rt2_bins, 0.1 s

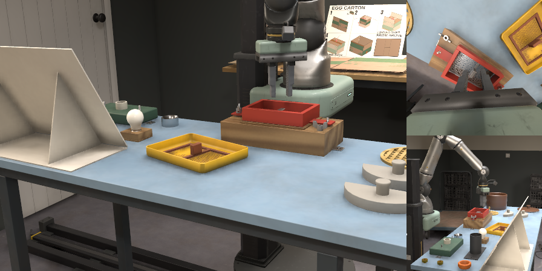R 137 -406 134, -1 0 -100, -78 -63 0, 28. Base. Camera 646 -1536 385, -52 81 -28, 84 53 -4

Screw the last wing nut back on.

0 147 124 127 129 127 155 189 128 128 128
